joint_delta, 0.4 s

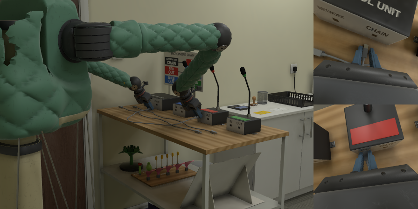R joints 94 24 -125 88 49 -57 -76, 950 -123 43, 59 -18 -79, -29 -96 0, 14. L joints 82 37 -109 70 -116 33 44, 1053 303 18, 61 -10 -79, -16 -99 1, 21. Torso joints 764. Base. Camera -907 -1301 529, 77 61 -19, 62 -78 0

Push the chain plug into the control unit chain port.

R500500499500498498502486 L500509501515487503511500 B500500500
